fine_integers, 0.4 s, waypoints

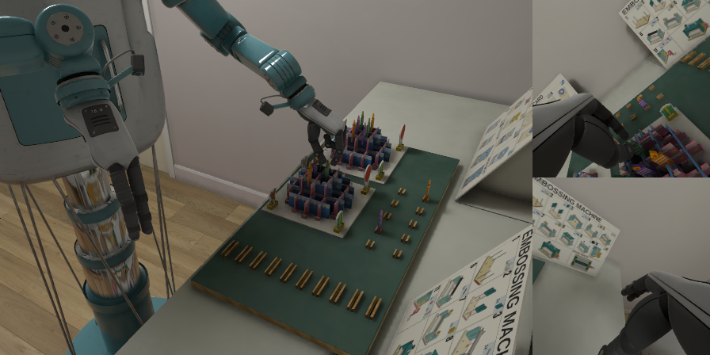R 473 19 330, 0 0 -100, 100 0 0, 96, tips 15 -12 123, 21 106 124, 4 106 125. L 280 486 142, 7 5 -100, -80 -60 -8, 2, tips 15 -35 124, 16 -60 125, 6 -44 67. Base. Camera 1008 -53 710, -73 38 -56, 48 88 -3
47283,1881,32951,-22217,-22211,1,9600,1502,-1199,12308,2122,10561,12426,404,10631,12533,28049,48596,14197,-27447,13729,-644,168,1486,-3499,12393,1614,-5979,12532,622,-4355,6713,0,0,0

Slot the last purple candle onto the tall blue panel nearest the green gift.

47281,1882,32949,-22216,-22211,0,9600,1500,-1198,12309,2123,10560,12426,403,10630,12534,31724,49651,15306,-27469,14186,-464,108,1570,-3520,12320,1615,-5922,12516,621,-4305,7267,-3,3,0
